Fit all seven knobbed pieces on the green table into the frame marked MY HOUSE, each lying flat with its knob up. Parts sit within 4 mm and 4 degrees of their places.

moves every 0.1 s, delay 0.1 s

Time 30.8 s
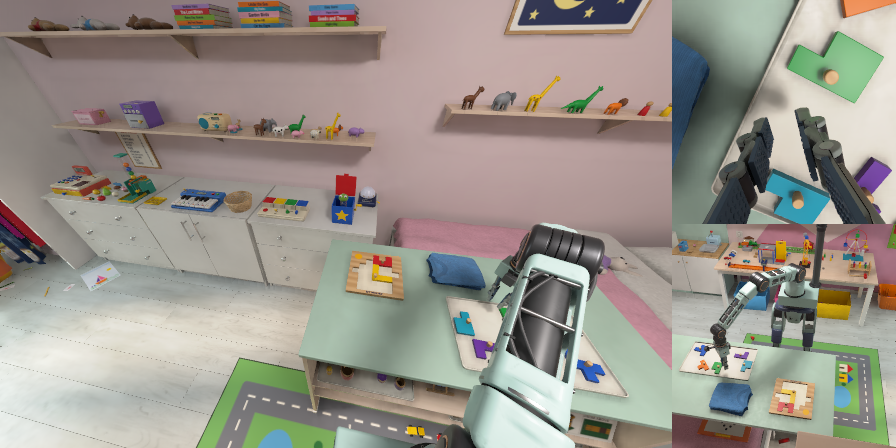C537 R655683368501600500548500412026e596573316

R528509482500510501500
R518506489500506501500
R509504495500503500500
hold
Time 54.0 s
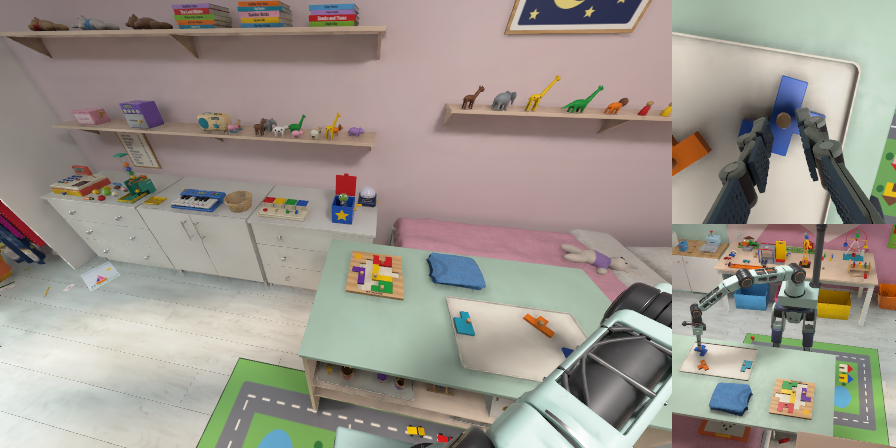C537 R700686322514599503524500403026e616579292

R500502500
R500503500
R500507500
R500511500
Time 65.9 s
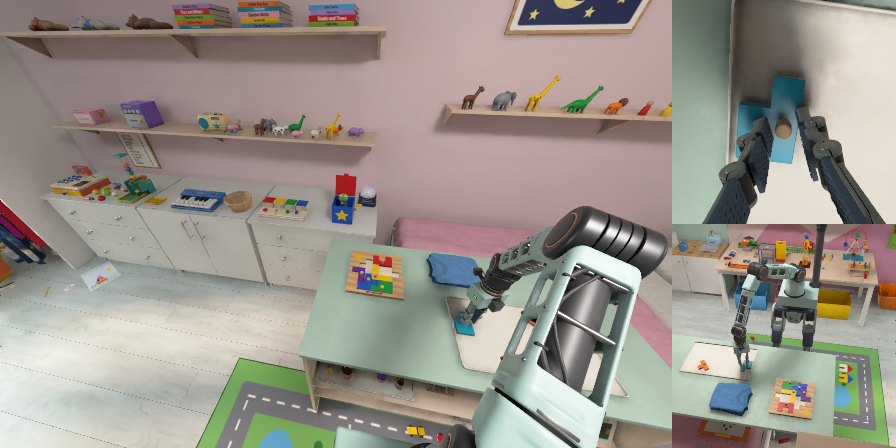C537 R623693358500600500598500521026e594556309

R500500500500500500485
hold
hold
hold
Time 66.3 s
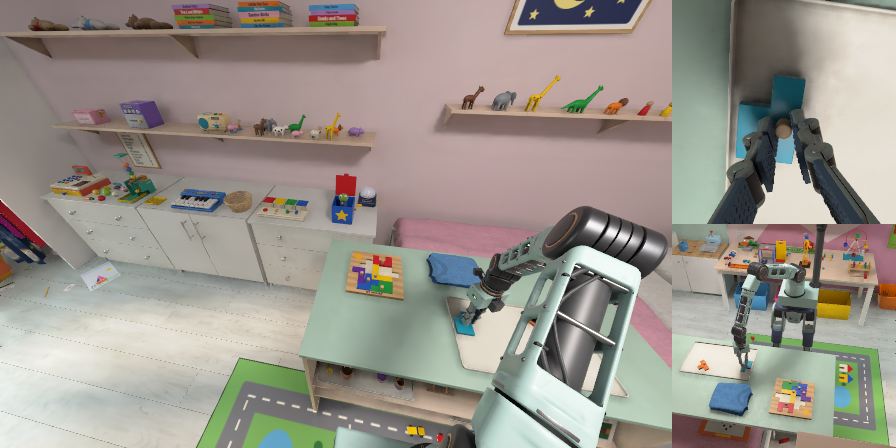C537 R623693358500600500598500521014e594557309

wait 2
R500498500500500500497
R500494500
R500486500500500500497
R500479501
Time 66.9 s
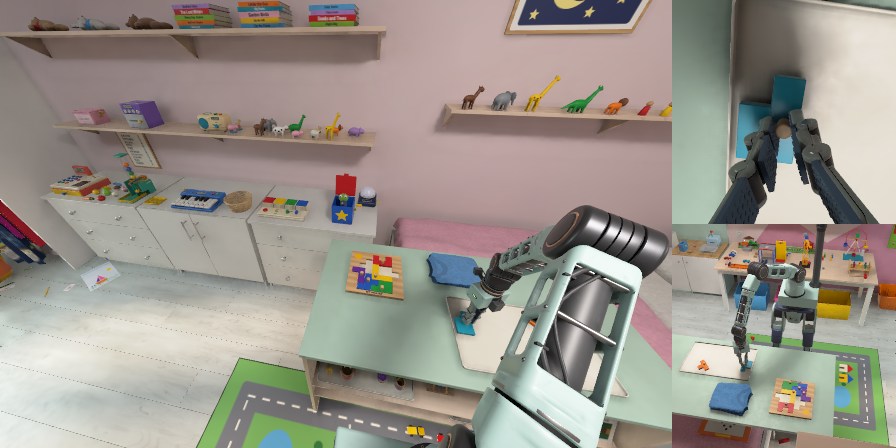C537 R623692358500600500598500521014e593554308

R497473503500503500500
R492471507500506500500
R485475513500510500500
R480482519500514500500
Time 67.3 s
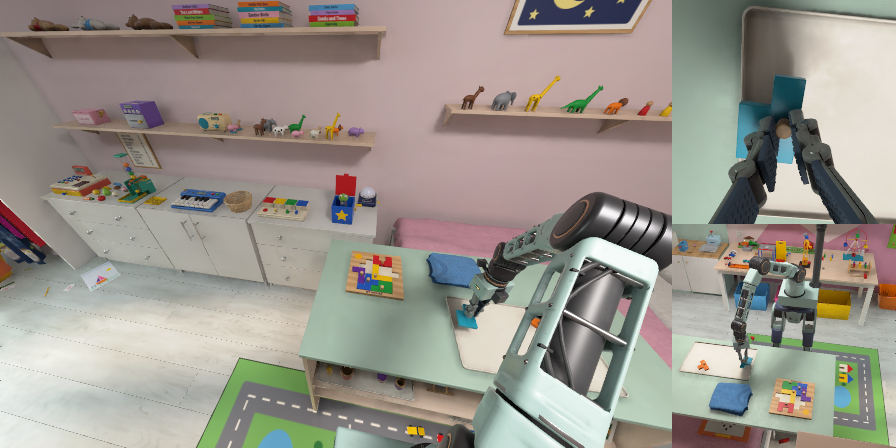C537 R620680360500600500599500514014e588547307

R477491522499517500500
R475496523499519500500
R474499524500519500500
R474500524500518500500
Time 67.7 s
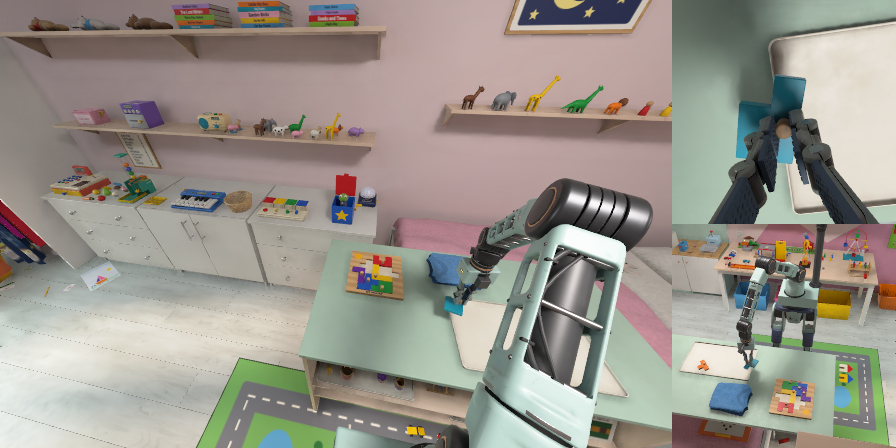C537 R610676370500600500599500488014e579547314

R474501524500519500500
R474501524501519500500
R475500524501518500500
R474499524500519500500
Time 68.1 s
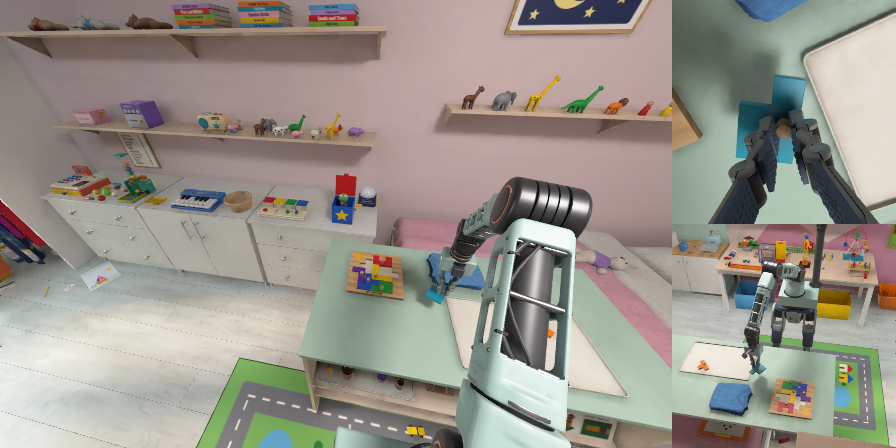C537 R599676381500600500592500461014e570549321

R474500524500519500500
R473501524501519500500
R474500524501519500500
R475500524500519500500
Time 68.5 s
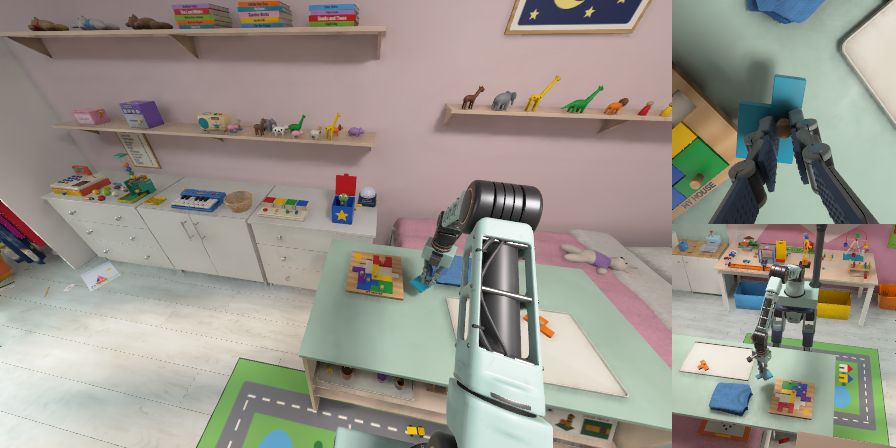C537 R587676391500600501577500436014e561553327

R474500525500519500500
R474500524500518500500
R474500524501518500500
R475502523501519500500
